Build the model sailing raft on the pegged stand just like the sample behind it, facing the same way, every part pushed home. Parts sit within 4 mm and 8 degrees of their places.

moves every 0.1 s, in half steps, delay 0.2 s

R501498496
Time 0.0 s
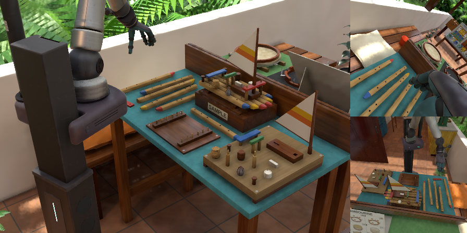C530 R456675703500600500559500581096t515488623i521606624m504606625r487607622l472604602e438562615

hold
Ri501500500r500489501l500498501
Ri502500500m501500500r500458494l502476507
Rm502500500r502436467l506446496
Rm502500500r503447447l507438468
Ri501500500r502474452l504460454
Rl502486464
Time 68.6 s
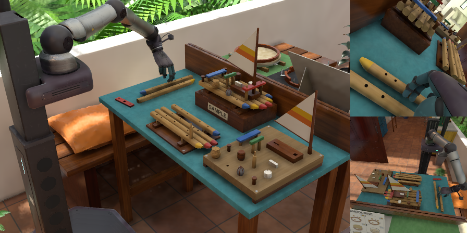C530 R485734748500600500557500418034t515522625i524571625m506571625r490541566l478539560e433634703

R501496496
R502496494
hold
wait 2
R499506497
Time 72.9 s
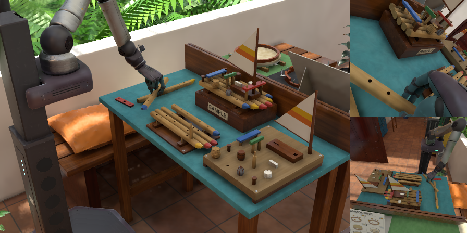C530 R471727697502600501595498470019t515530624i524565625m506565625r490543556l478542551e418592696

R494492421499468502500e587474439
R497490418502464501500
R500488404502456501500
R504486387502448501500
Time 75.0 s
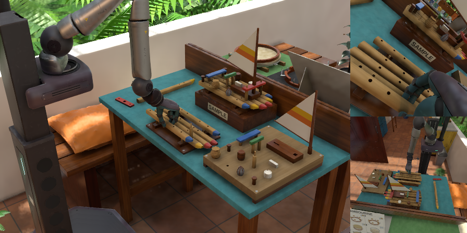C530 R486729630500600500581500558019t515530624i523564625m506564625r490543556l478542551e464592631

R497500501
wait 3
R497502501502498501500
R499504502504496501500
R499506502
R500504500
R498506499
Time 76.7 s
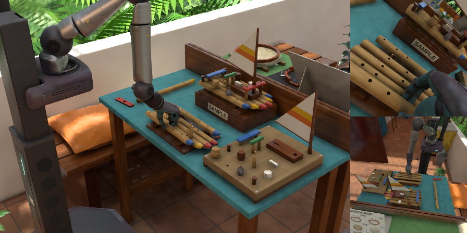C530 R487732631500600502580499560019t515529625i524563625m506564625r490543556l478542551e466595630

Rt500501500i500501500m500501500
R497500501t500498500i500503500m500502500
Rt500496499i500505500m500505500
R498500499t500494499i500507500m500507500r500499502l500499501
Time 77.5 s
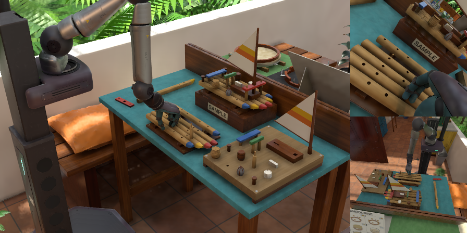C530 R486732631500600502580499560030t515523624i523566624m506568624r490542557l478540552e466595630

Ri501509501r500501504l500501503
Ri501509502m501507503
Ri501509502r500500502
R503500503i501509502m501507503r500500502l500500501
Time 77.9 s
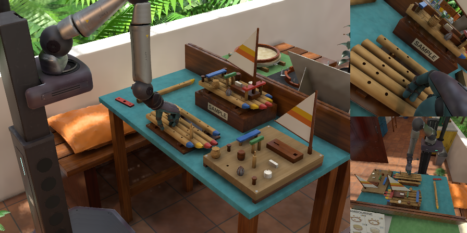C530 R486732630500600502580499560032t515523624i523569624m506571624r490541563l478540557e466595629

R503500503i501510502r500499501
R498496499
R489492494m500507502r500499501l501499501
R479492486498500499500i501508501
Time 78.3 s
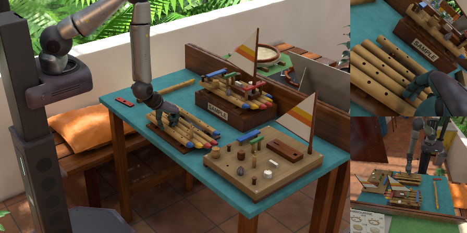C530 R486731630500600502580499560034t515523624i524572626m507572625r490540565l478540558e465595629

R471494479i500495499
R473500480i499493499m500496499
R481508487i499493499m500493499
R489514494
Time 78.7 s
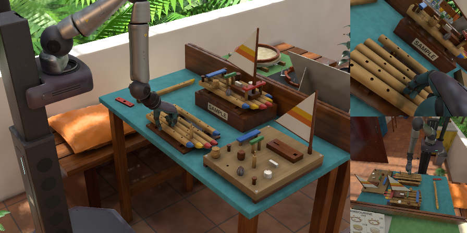C530 R483730628500600501580499560038t515523624i524574626m506578627r490540566l479539559e465594628

Rm500496499
R496504499497500501500i500499500
R495494496m500497500
R496474492
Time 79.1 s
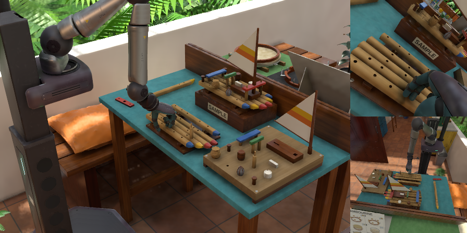C530 R482731628501600501580499560034t515523624i524572626m506572625r490540566l479539559e466595628

R501446485499502502500
R514430460500504500500
R532432422500510500500m500501500
R557444393500516500500
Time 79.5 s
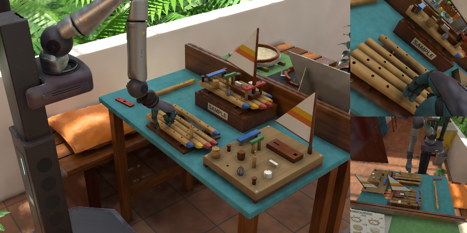C530 R482726626500600500580500559033t515523624i524571626m506570625r490540566l479539559e463591628

R581456378500522500500
R601462376500526500500
R614466381500526500500
R622470388500528500500
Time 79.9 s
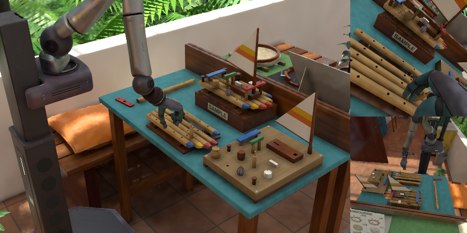C530 R492718610500600500585500552033t515523624i524571626m507571625r490540566l479539559e458584621

R628474394500528500500
R632476400500528500500
R636476403498528499500
R638476408498528499500
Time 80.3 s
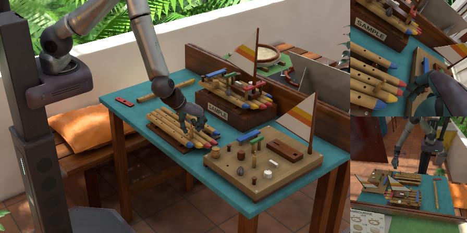C530 R515713590499600501593500537033t515523624i524571626m507571625r490540566l479539559e460588614

R639478411499528497500
R642480414499526497500
R642482416499526497500
R635490422501522498500
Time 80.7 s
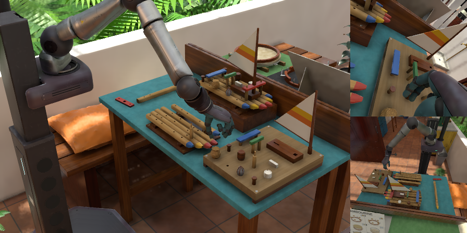C530 R535710576499600500597501524033t515523624i524571626m507571625r490540566l479539559e465596613

R621506432501516498500
R592528449501510498500
R557548471
R527560488
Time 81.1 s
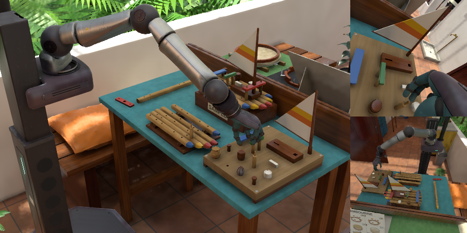C530 R559710562499600501599501512033t515523624i524571626m507571625r490540566l479539559e472619607

R509564499
R500560500
R497550501
R497534501
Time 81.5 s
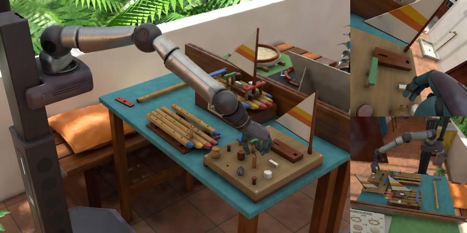C530 R563718561499600501599500511033t515523624i524571626m507571625r490540566l479539559e473628604

R497518501
hold
hold
hold
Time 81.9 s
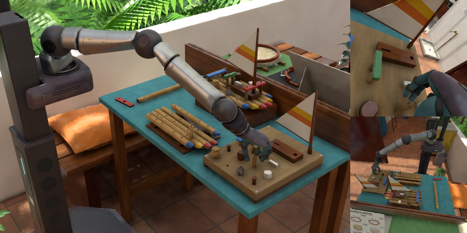C530 R563724561500600501599500511033t515523624i524571626m507571625r490540566l479539559e473633603

hold
Rt500504501i500494500m500495500
hold
Rt500504500i500494500m500495500
Rt500506500i500494500m500494500
Rt500506500i500494500m500495500
